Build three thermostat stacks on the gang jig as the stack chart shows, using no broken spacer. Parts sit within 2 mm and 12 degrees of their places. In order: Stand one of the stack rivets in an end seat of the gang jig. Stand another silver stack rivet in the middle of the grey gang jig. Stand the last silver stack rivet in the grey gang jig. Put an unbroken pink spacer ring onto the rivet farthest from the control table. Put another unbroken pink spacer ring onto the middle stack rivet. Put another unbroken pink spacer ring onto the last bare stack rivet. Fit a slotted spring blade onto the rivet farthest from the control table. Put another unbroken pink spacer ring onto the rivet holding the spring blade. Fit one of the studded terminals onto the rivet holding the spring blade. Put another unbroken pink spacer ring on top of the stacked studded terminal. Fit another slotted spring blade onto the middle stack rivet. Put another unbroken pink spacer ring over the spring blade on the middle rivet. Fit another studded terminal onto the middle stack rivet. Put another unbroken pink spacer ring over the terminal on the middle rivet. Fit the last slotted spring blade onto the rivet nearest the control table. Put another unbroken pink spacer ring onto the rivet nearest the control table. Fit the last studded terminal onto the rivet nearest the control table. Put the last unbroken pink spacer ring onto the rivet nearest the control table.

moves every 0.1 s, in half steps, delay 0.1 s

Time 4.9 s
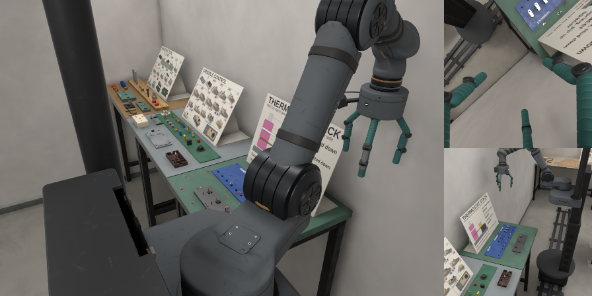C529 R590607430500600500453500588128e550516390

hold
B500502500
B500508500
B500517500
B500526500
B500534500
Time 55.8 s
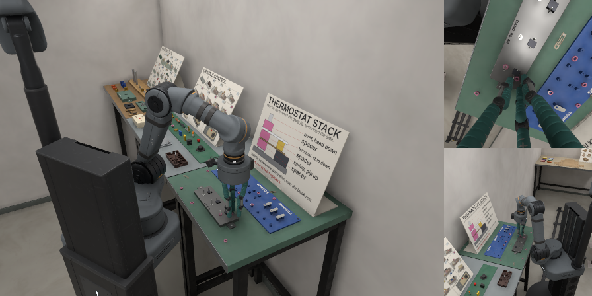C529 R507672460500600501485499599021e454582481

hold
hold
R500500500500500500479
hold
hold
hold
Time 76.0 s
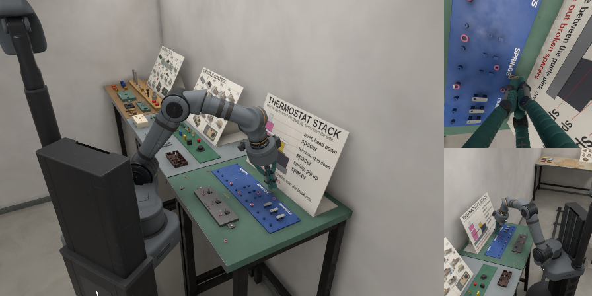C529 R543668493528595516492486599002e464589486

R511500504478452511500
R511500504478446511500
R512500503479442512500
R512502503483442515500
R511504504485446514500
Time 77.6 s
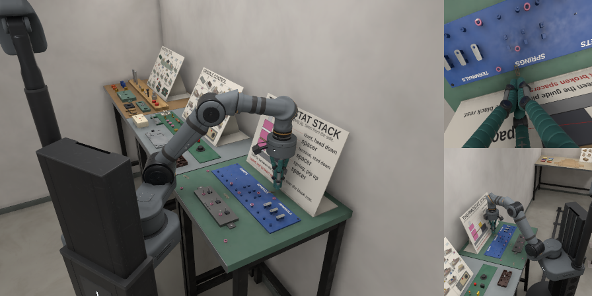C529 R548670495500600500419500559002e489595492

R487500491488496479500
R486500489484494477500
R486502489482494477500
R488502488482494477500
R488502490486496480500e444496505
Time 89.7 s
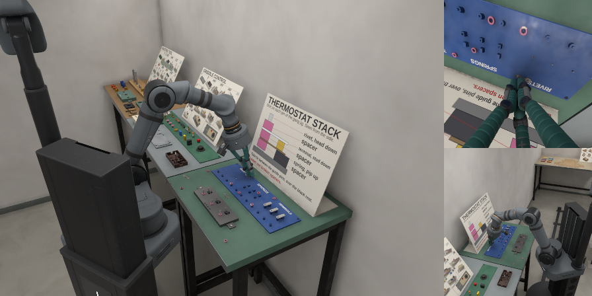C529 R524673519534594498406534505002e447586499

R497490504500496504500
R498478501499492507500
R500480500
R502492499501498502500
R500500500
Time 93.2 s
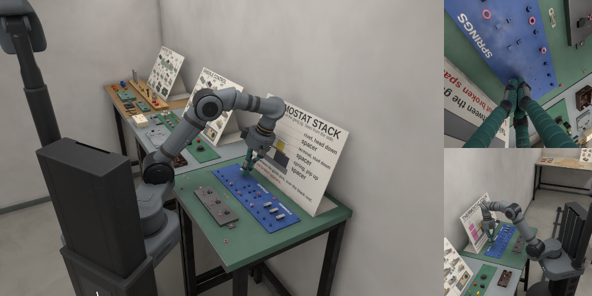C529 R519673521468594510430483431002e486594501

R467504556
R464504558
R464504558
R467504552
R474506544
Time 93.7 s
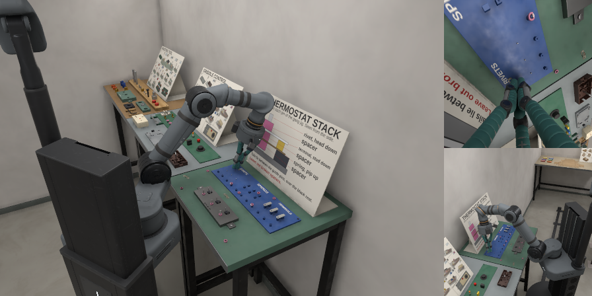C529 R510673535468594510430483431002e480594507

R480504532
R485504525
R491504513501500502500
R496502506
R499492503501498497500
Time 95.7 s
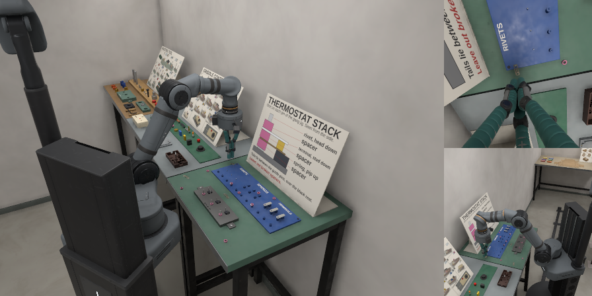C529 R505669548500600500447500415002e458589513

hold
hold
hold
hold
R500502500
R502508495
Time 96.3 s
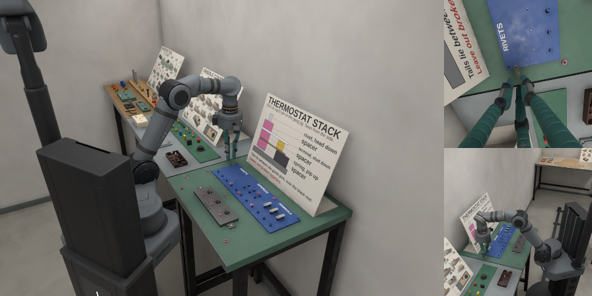C529 R505669548500600500447500415017e458589513

R504516489
R504522489500502500500
R503522492
R500518496
R500514500
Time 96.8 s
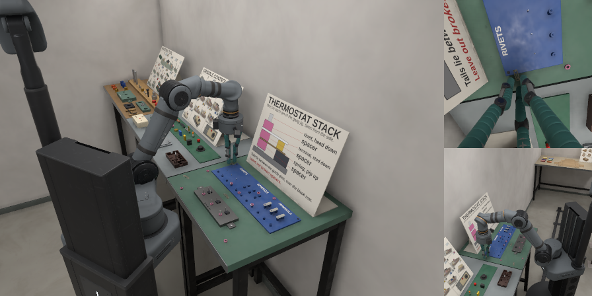C529 R505673546500600500446500416017e458590513

hold
hold
hold
R499500498500500500483
hold
R500500500
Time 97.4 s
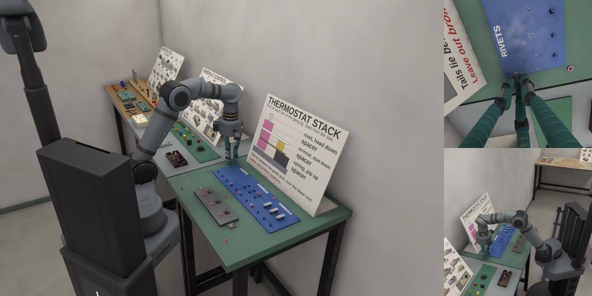C529 R505675546500600500446500416017e458590513

hold
hold
hold
hold
hold
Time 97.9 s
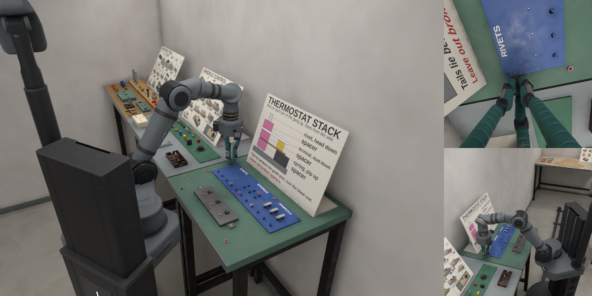C529 R505675546500600500446500416012e458590513

hold
hold
R500498500
R500496500
R500492500
R499486498
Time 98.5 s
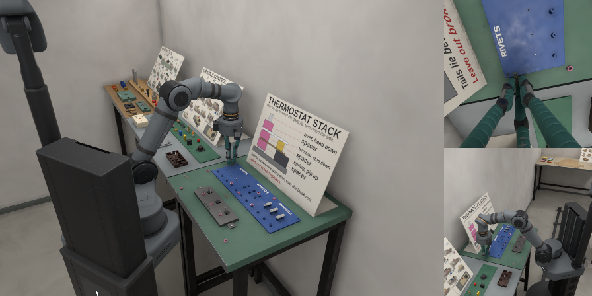C529 R505674546500600500446500416012e458590513

R499472494498508501500
R500462491498514501500
R499472494
R499492498501504502500
R500500500
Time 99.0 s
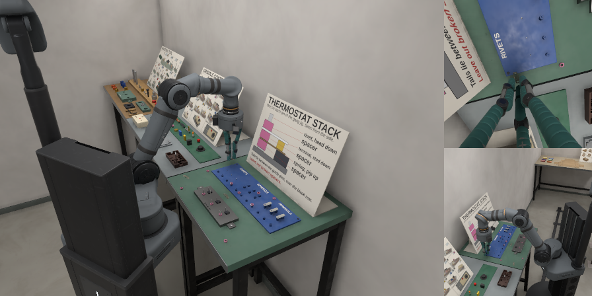C529 R505668545500600500441499419012e457588512

hold
R499498498498502501500
R498490492498512501500
R499482485497526504500
R499482471495544504500
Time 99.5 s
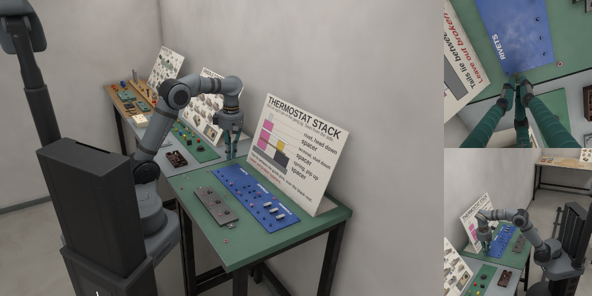C529 R505667545499600499439499421012e458588511

R497488462494558505500
R494492456492568506500
R493492454492572506500
R495496453490572507500e505506487
R495498453489572505500
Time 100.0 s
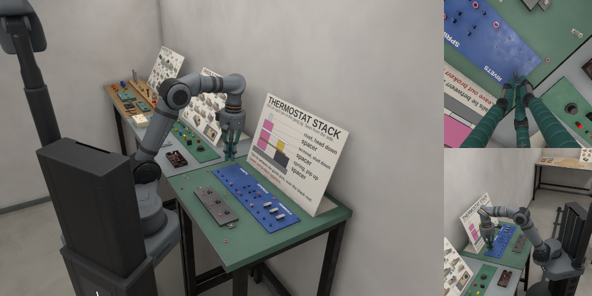C529 R504663534493600496407492465012e459587508

R495500453487572504500
R495500453487572504500
R495500453484572503500
R495500453484572503500
R495500453483570502500
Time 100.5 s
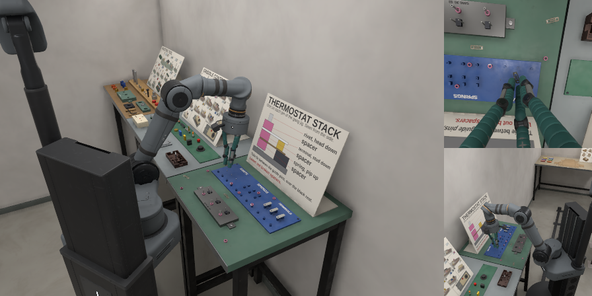C529 R503663522484598492406488533012e460588504

R495500453481572502500
R495500453480572501500
R495500453479570499500
R495500453478570500500
R495500453478570500500e514508489
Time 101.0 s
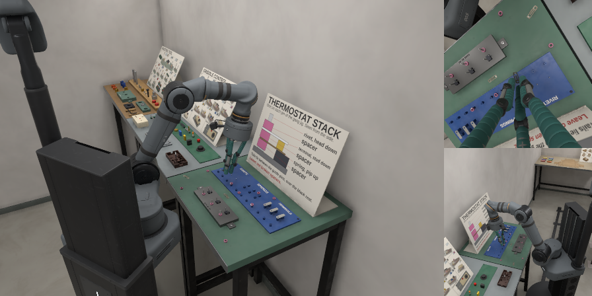C529 R502663509477597489447497585012e463587501

R496500455477568498500e513510489
R495500453475568499500e512506488
R495500453472568498500e513504489
R495500453472568498500e510506488
R495500453471568496500
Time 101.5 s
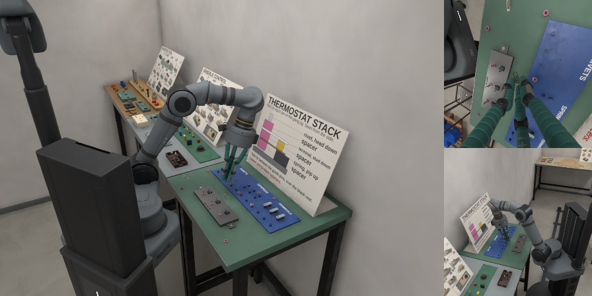C529 R501663497469594485508519598012e466589497

R495500453471568494500
R495500453469568495500
R495498453469566495500
R496498455468566493500
R497500453465566492500
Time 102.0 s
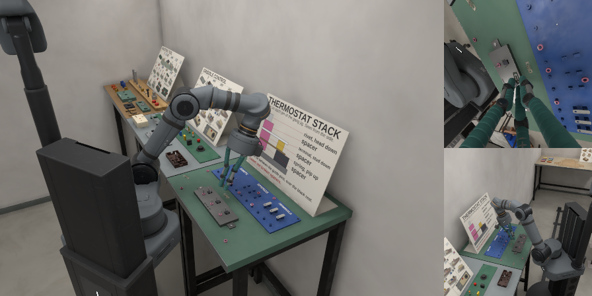C529 R500663486463591481559539571012e469590494

R495500453465564492500
R496500455465562492500
R495500453464562491500e514518484
R495502453463564492500e512520483
R494502456463560492500
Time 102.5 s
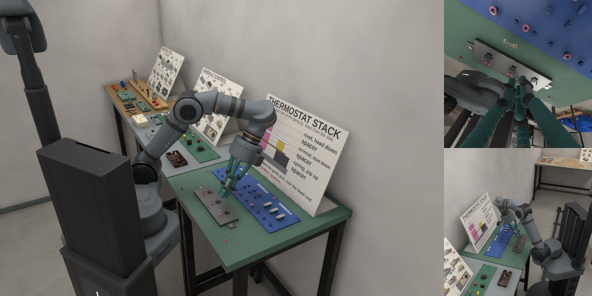C529 R499663472456587477589546503012e472593490

R498504459464554491500
R498506463467546492500
R497506470472538493500
R498512481482526495500
R499518489490514498500
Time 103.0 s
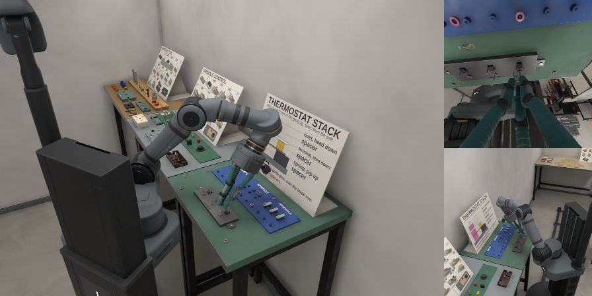C529 R498664462451583474582533453012e476596486

R500514496
R499504498499502498500
hold
R500500500
hold
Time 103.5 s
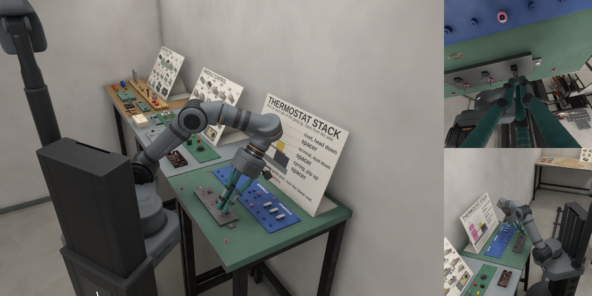C529 R497666460450582473577528443012e476598485

R501504502
R500506500
R499504498
R496502497
R496502497
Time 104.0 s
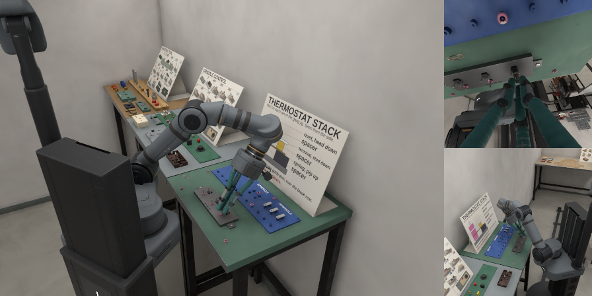C529 R497667460450582473577528443012e477598485

R495502498
hold
R500502500
R500502500504500494500
R500502500507500488500
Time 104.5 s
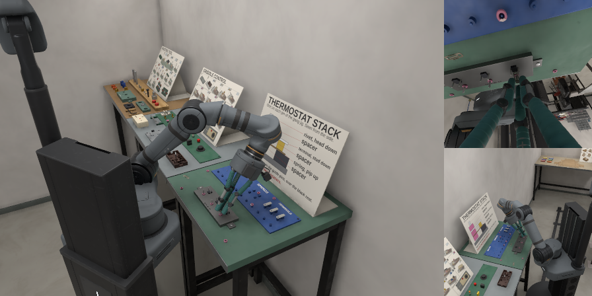C529 R497668460450583473577528443012e476598485

R500502500509500482500
R502502499509500482500
R500504500
R500506500
R501504502500500500500
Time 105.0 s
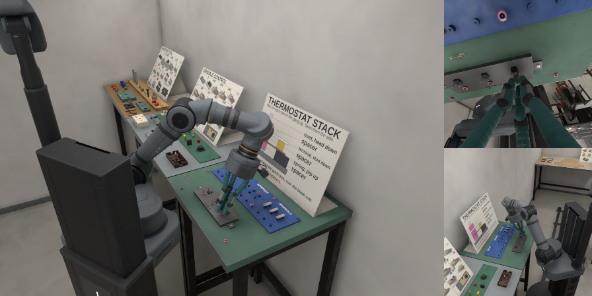C529 R497669460460590479580523445012e468595482

hold
hold
hold
R499502498505500491500
R499504498508500485500
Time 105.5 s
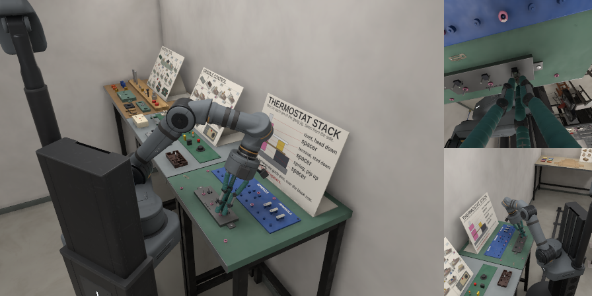C529 R497669460461590479580523445012e468596482

R497504499510500480500e455478489
R499506498510500480500
R500506500506500486500e469478495
R500504500
hold
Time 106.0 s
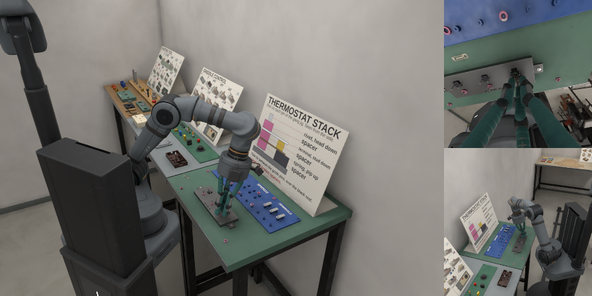C529 R496670459474596486583515446012e458591480

R500502500
hold
hold
R500502500500500500510
R500502500500500500507
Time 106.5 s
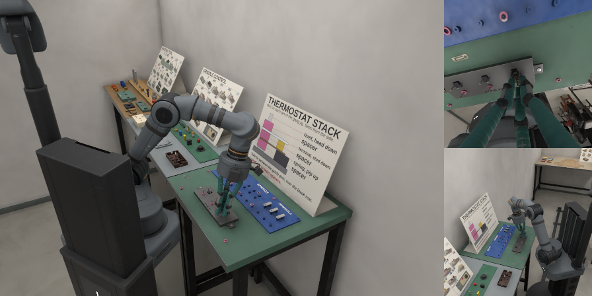C529 R496671459475596487583514446012e458590480

hold
hold
R500498500
R500484500
R500468500501500497500e496480511
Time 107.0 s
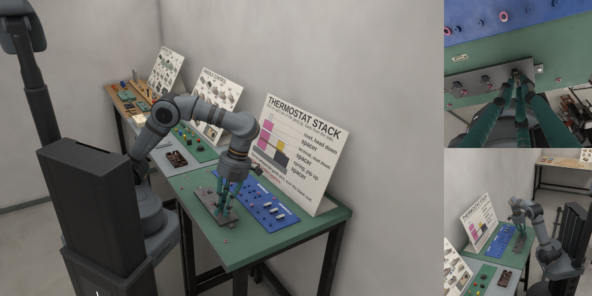C529 R496671459475596487583514446019e458590480

R503466501505500491500e481472511
R504474503508500485500e467472505
R503482501512500479500e458474500
R502490499513500476500e453476500
R503496501512500479500e459484502
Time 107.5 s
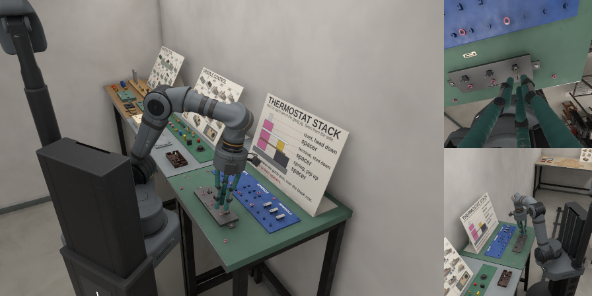C529 R497664460486599492584508447019e451584481

R501496502510500484500
R501496502507500488500
R503496501505500491500
R502498499502500495500
R500500500
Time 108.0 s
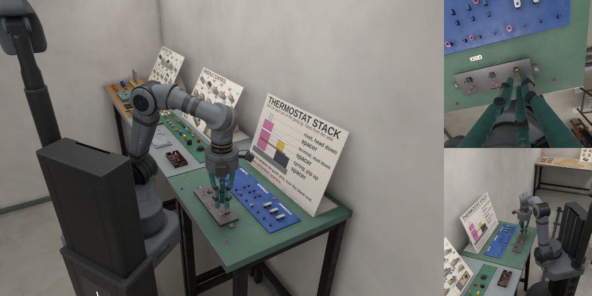C529 R497662460500600500585500447019e443581482

hold
hold
hold
R502500490500504500500
R507500470500516500500e521498498
R511500441500532500500e538498491
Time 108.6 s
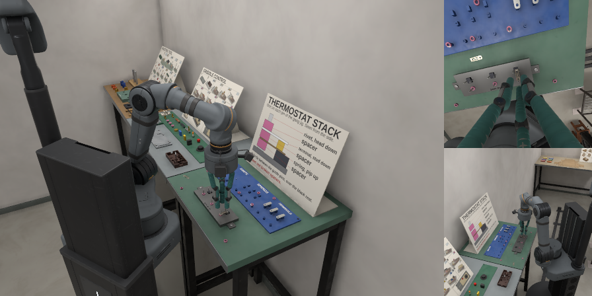C529 R497662460501600500585499447019e443581481

R512500419501544502500e545502478
R505498404501550502500e550506469
R499498407500548500500e544506467
R495498422498540501500e533504471
R493500448498528501500e520502481
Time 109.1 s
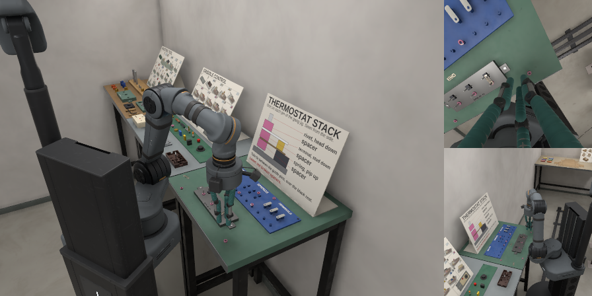C529 R500662438501600501558501419019e455582476

R495500476
hold
hold
R500506500500496500500
R500512500500490500500
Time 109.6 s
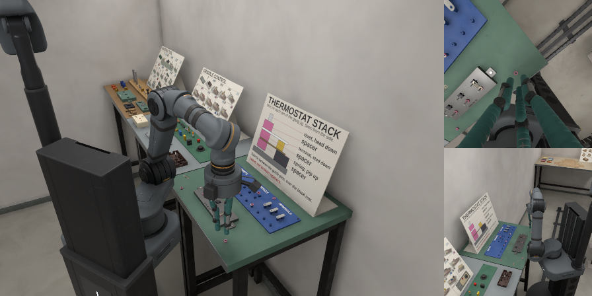C529 R499662432500600500547500412019e457582473

R500518500500484500500e505496502
R499522498499480498500e509494505
R501522497499482498500e507496501
R500520500500484500500e504498500
R500514500500488500500e504498500
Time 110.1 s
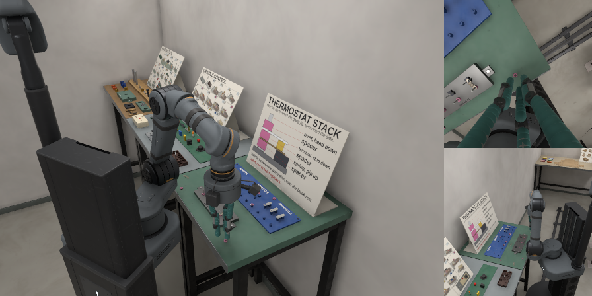C529 R499666431501600500558500418019e459581473

R502510499500492500500e504498500
R500504500
hold
hold
R504508503
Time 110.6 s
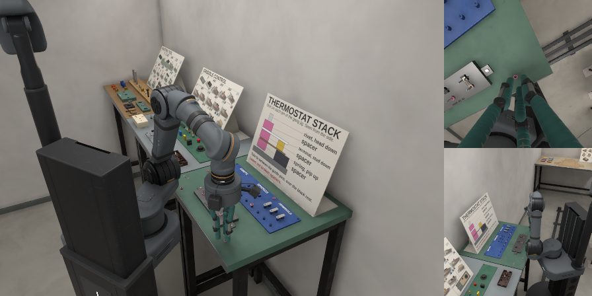C529 R499669431501600500564500423019e460581473

R505518506
R504522509
R504522507e508498503
R502518504
R503514501
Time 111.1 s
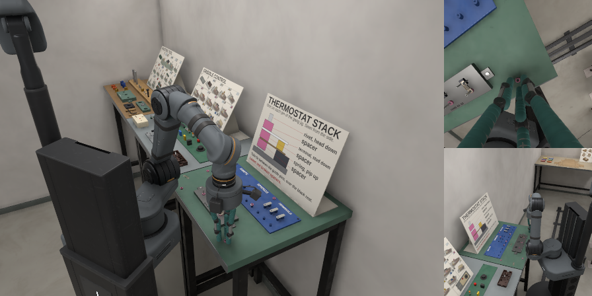C529 R500673433501600500564500423019e461581473

R500506500
hold
hold
R500502500500500500481
hold
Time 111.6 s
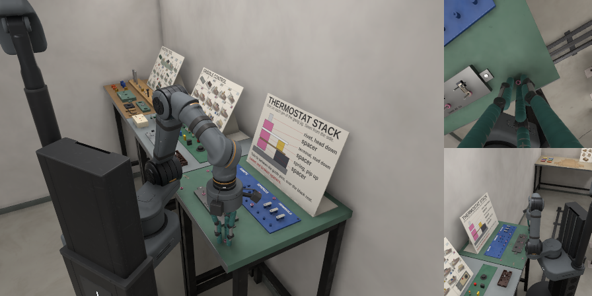C529 R500675433500600500564500423019e461581473

hold
R500500500
hold
hold
hold
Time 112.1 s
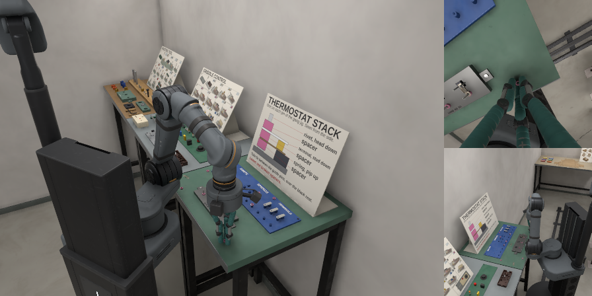C529 R500675433500600500564500423010e461581473

hold
R500490500
R501474502
R498458514497494504500
R495450536495486509500
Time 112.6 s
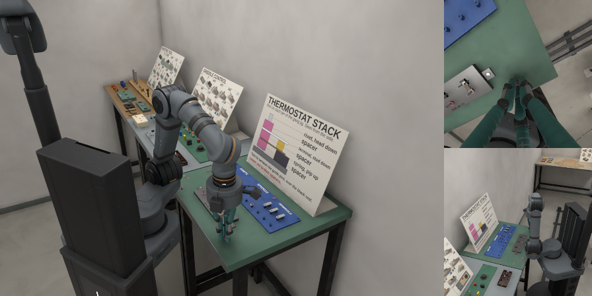C529 R500671433501600500564500423010e461581474

R495456554495482513500
R495474563494480516500
R494490565495478518500
R494498565495478518500
R494502561496480515500
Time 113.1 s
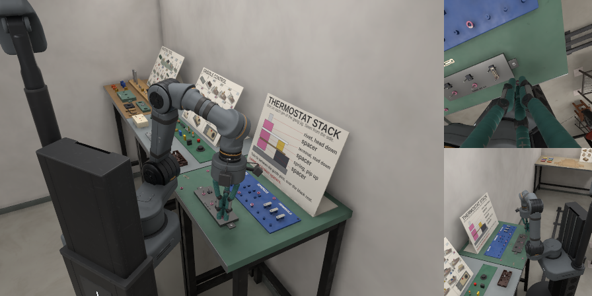C529 R498664448488599493577505436009e457580481

R495504554498484514500
R496508542499488512500
R499514525499492507500
R498514514500494504500
hold
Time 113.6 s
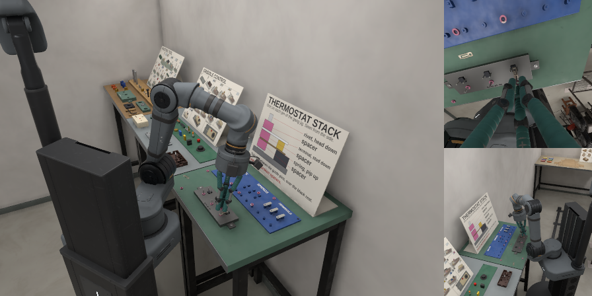C529 R497666459479597488583512446009e458580485

hold
hold
R502500499
R503502501
R503504501
R500504500
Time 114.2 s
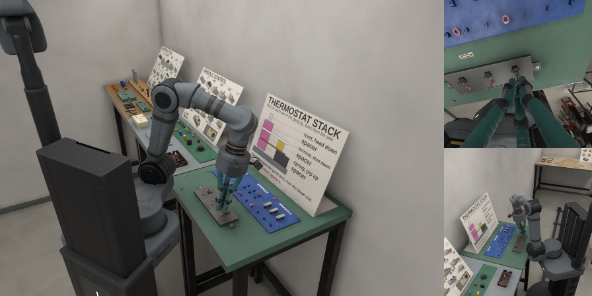C529 R497666460479597488584512446009e458580485

R497504499
R496502497
R496502497
R496502497501500497500
R497500499505500488500
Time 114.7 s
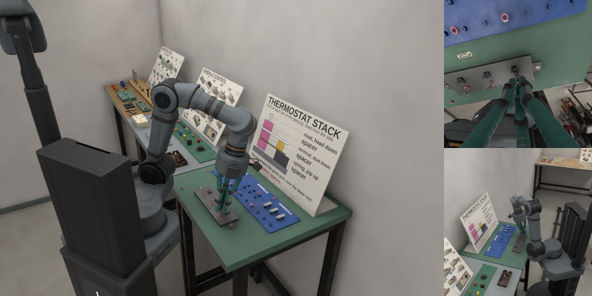C529 R496667459479597489584512446009e458580485

R497500499511500481500
R497500499511500477500
R499502498511500477500
R498502501509500482500
R500504500507500488500
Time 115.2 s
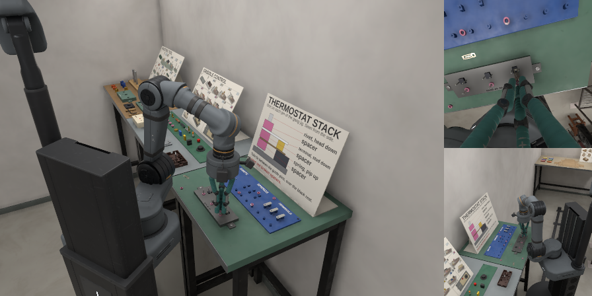C529 R496668459496600498585502447009e449579486

R500502500504500494500
hold
hold
hold
R502506499
R502512499
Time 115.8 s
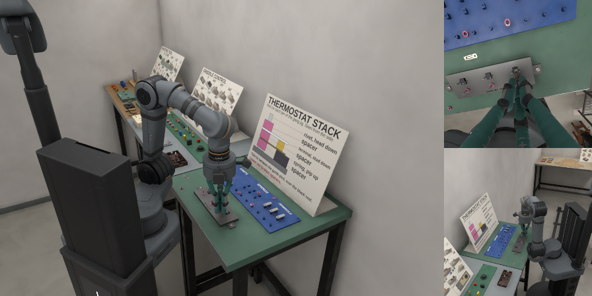C529 R496668459501600500585500447009e446578486

R500512500
R500508500
R500504500
hold
hold
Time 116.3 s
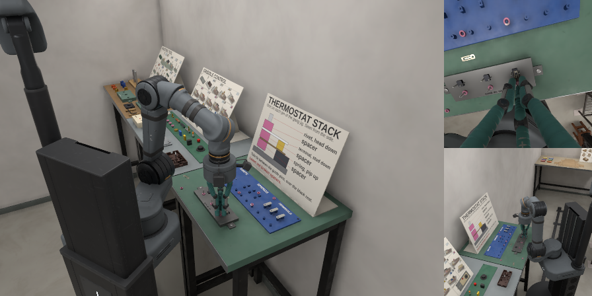C529 R496670459501600500585500447009e447578486

R500500500500500500510
R500500500500500500509
hold
hold
R500490500
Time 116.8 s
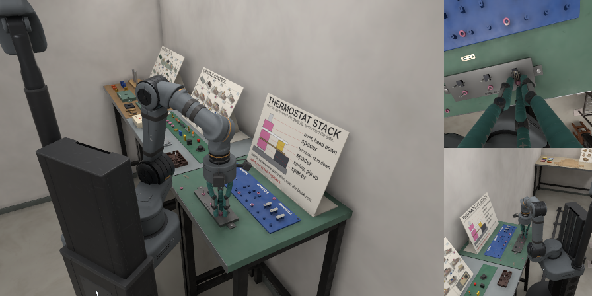C529 R496670459501600500585500447019e447578486

R500472500
R500464500
R500466500
R500476500
hold
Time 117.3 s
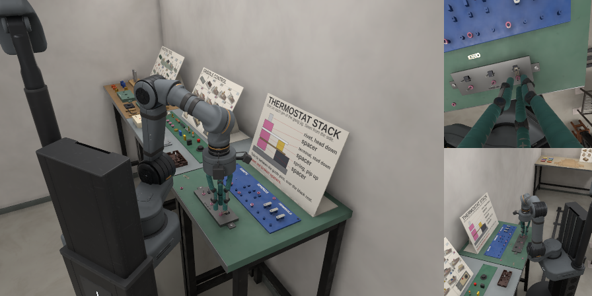C529 R496664459501600500585500447019e445578487

hold
hold
R504500498
R515498499
R536494500
R560492504
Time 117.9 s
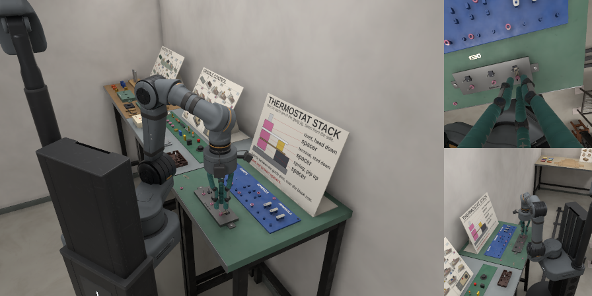C529 R497662459501600500585500447019e446578487

R580492508e557514476
R591496518e569522477
R595500525e573526485
R594502532e572530492
R582506536
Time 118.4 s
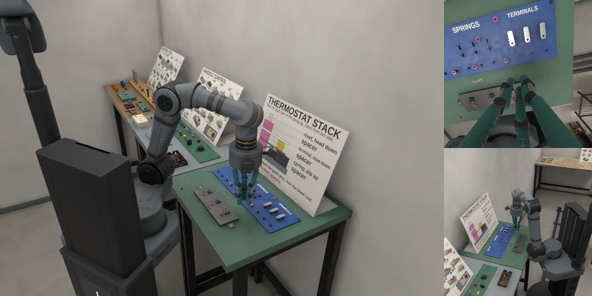C529 R518661463500600500585501447019e463583482

R562506532
R542506522
R519502511
R504500505
hold
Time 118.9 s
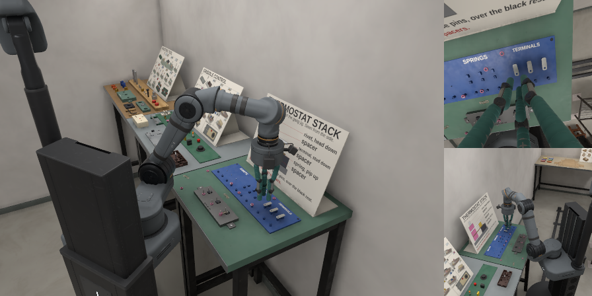C529 R532662469500600500585500447019e475587482

hold
R500512500500500500503
R500522500
R500522500
R499516498
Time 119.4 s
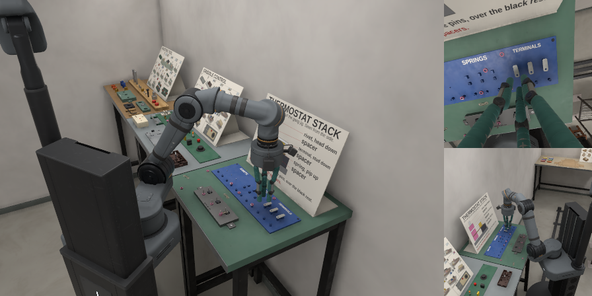C529 R532664470500600500585500447020e475588482

R499510498
hold
hold
hold
R500510500500498500500
R499522503
